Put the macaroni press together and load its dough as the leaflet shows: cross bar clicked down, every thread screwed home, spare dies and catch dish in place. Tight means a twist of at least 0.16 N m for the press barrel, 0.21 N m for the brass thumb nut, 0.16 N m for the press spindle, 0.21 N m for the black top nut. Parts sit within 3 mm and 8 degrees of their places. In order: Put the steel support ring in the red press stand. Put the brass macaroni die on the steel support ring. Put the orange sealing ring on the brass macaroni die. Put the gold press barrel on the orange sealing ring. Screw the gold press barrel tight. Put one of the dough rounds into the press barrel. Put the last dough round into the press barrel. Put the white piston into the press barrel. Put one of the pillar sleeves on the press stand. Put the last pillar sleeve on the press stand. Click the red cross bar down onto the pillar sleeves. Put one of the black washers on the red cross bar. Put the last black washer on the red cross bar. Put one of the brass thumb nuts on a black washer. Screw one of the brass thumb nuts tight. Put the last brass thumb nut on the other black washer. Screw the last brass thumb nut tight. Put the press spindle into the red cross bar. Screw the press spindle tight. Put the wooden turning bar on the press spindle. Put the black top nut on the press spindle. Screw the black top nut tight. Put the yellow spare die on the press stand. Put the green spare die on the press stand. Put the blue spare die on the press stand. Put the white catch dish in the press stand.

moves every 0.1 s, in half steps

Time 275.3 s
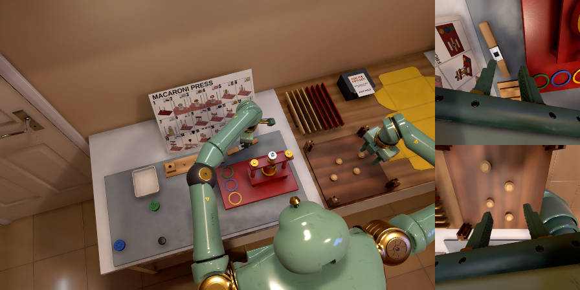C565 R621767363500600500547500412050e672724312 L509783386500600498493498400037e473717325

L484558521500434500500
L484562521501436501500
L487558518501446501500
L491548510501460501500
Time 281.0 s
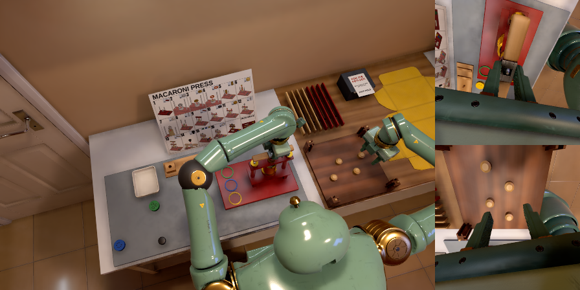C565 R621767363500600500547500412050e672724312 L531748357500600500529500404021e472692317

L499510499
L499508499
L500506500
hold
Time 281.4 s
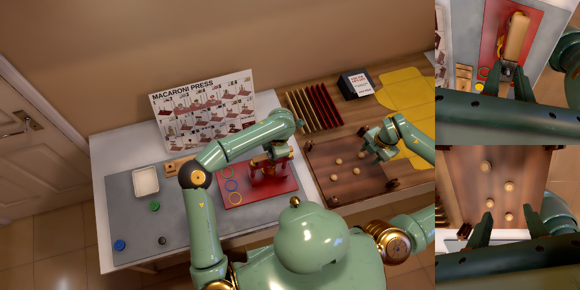C565 R621767363500600500547500412050e672724312 L531750357500600500529500404021e471693317

hold
L499500499
hold
L499500499500500500511
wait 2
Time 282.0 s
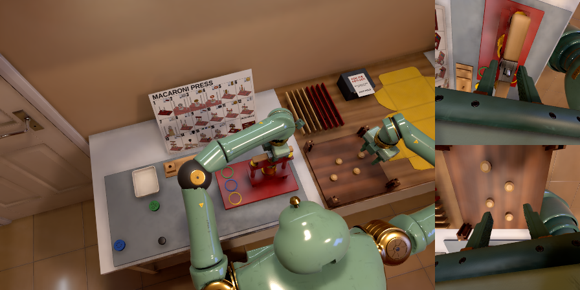C565 R621767363500600500547500412050e672724312 L530750357500600500529500404032e471693317

L501500499
L501488499
L499466499
L485456490500496500512
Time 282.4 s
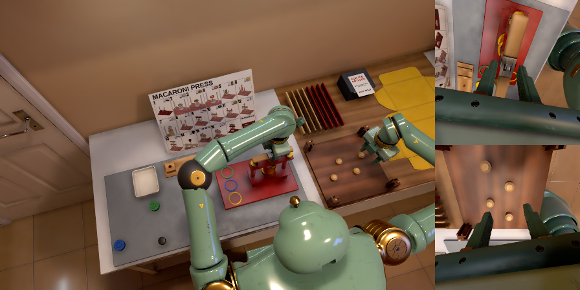C565 R621767363500600500547500412050e672724312 L530745357500600500529500404035e471692316

L459464474501492501500
L435480459500488500500
L420498448500486500500
L413510444500484500500
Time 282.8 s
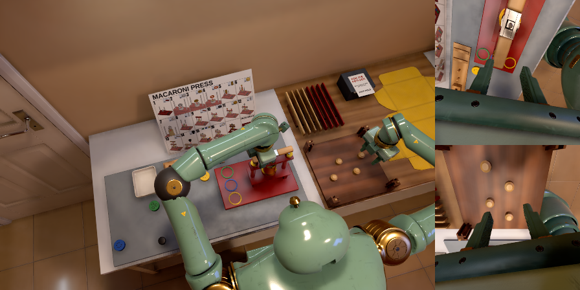C565 R621767363500600500547500412050e672724312 L515743348500600501538501408044e458687309

L412518443497482500500
L413522442497482500500
L414526443499482501500
L414528443499480501500
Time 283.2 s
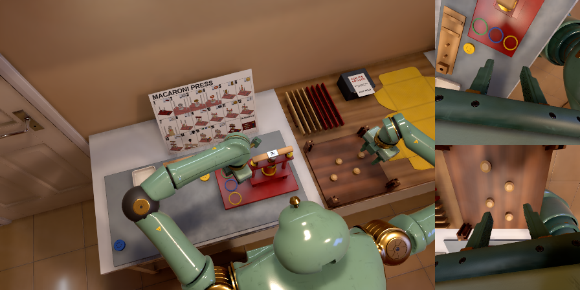C565 R621767363500600500547500412050e672724312 L496748336500600501551501414044e438688298

L414528443499478501500
L414530443499478501500
L415532446497480500500
L415534446497478500500
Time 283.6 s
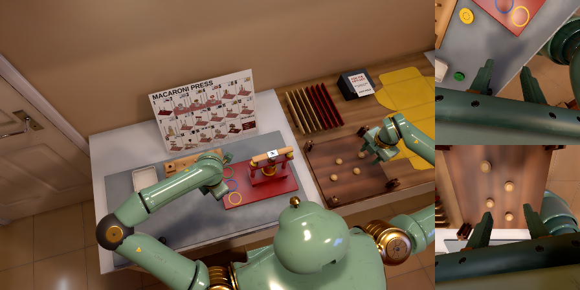C565 R621767363500600500547500412050e672724312 L477755324500600501564501423044e422694282

L416536444499478501500
L417538445499478501500
L417538445499478501500
L417540445499478501500
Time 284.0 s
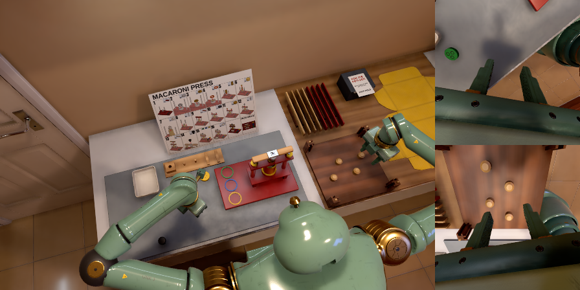C565 R621767363500600500547500412050e672724312 L459763312500600501577501436044e410706262

L419544447499480501500
L422546447499480501500
L422548447499480501500
L423554448499482501500
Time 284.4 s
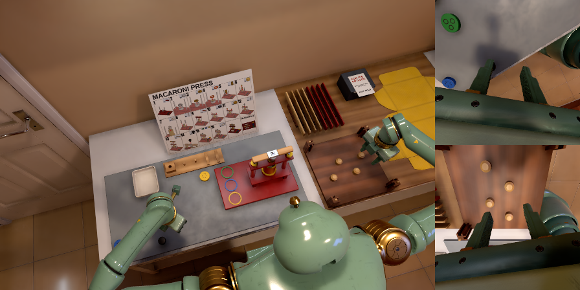C565 R621767363500600500547500412050e672724312 L441774301500600501585500448044e407722240

L428560452499482501500
L434566457499484501500
L442570462499486501500
L457568473499488501500
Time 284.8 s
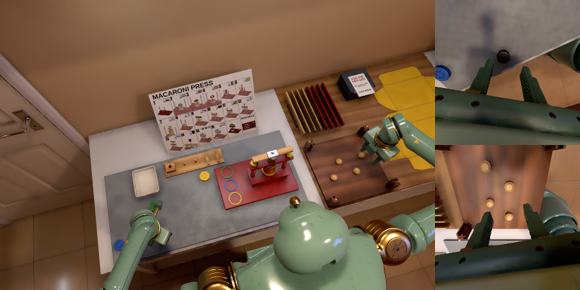C565 R621767363500600500547500412050e672724312 L428788292500600500591500459044e411735223

L476556484500492503500
L490538494500496503500
L497518497
hold
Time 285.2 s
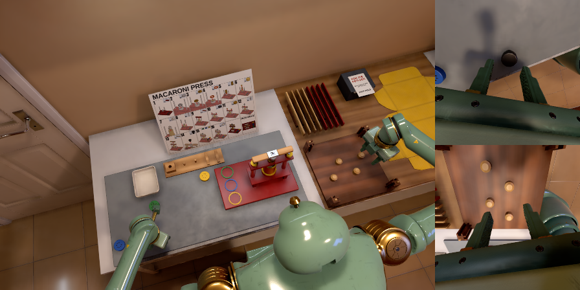C565 R621767363500600500547500412050e672724312 L426795291499600500592501461044e412737220

hold
L504518501500498500500e495484506
L506538505
L504540504
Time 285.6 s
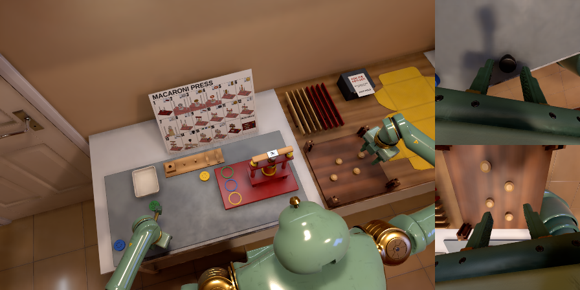C565 R621767363500600500547500412050e672724312 L427801291499600500592501462044e411734222

L501532501
L500518500
hold
L501498499
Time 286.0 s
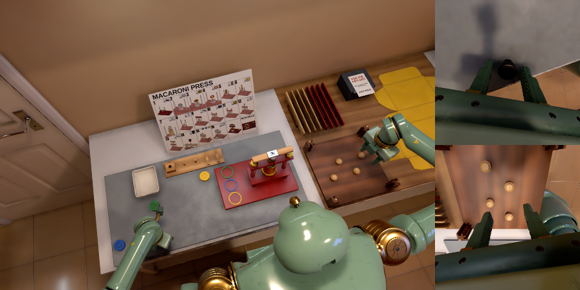C565 R621767363500600500547500412050e672724312 L427804292499600500592501462044e410734223

L501498499500500500471
hold
hold
hold
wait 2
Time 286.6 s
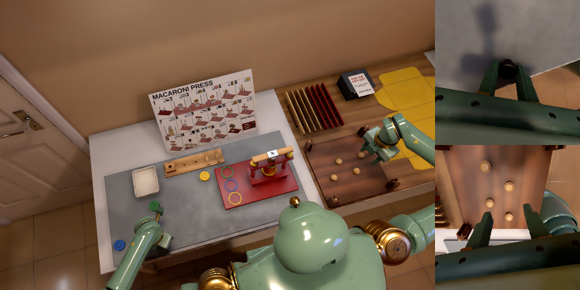C565 R621767363500600500547500412050e672724312 L427804291499600500592501462028e410734223

L506478502
L516454509
L535442523
L556440536499500499500
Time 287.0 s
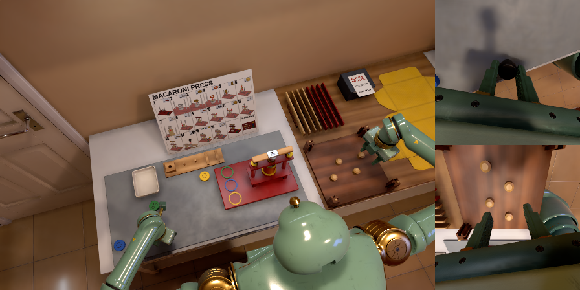C565 R621767363500600500547500412050e672724312 L433794295499600500592501462028e409732226

L568440544
L574440547
L575442545
L575444545
